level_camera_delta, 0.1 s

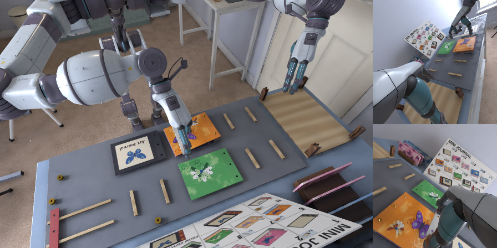R -36 574 396, 0 100 0, 45 0 -89, 78, tips 21 -1 153, 30 52 80, 6 143 153. L 376 507 603, 0 100 1, 34 -1 94, 119, tips 22 14 152, 30 -130 154, 6 -130 154. Base. Camera 1449, -2 80 60, 100 3 0

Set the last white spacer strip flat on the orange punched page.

R541500534500499500485t500516501i500500500m500482504 L500500500500500500500
